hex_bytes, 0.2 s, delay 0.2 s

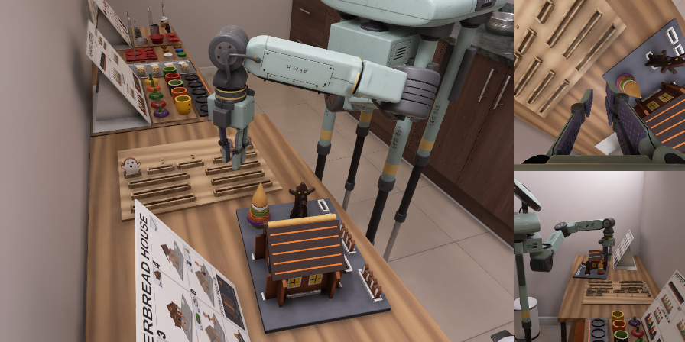R -41 453 677, 1 100 1, 89 -1 -46, 21. Base. Camera 618, 2 59 81, 100 -3 0

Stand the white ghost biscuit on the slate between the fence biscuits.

7905C27F18007FD979D2D800800800
